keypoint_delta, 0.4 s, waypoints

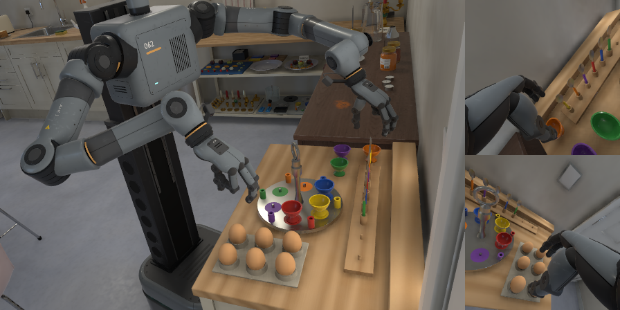R -64 488 689, 0 100 0, 82 0 -58, 67, tips 16 5 123, 27 88 124, 6 89 125, -13 40 66. L 329 524 968, -1 100 -1, -75 0 66, 70, tips 17 -4 124, 28 -90 125, 6 -90 125, -13 -40 66. Base. Camera 655, -7 50 86, 99 14 0

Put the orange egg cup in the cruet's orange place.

R500500500503500497496500502t500500500i500500500m500500500r500500499 L508552523505501496499500503t500500500i500500500m500500500r500500500 B500500500
